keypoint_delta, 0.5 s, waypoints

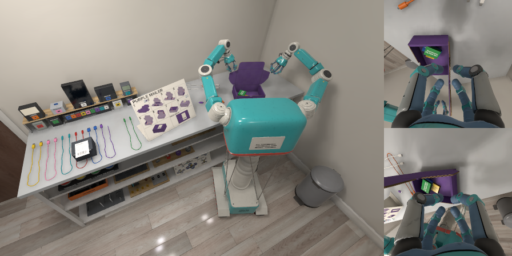R 646 746 1319, -39 92 5, 58 29 -77, 23, tips 0 -21 121, 16 0 121, 0 16 121, -17 0 121. L 324 741 1357, 42 91 2, -65 28 70, 29, tips 0 22 123, 20 0 123, 0 -21 123, -20 0 123. Base. Camera 973, 0 73 69, 100 0 0

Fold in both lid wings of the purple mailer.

R493496547485493495501500494t500499502i505500502m500506502r495500503 L500500500495501503502499498t500500500i501500501m500499501r498500501 B499500500
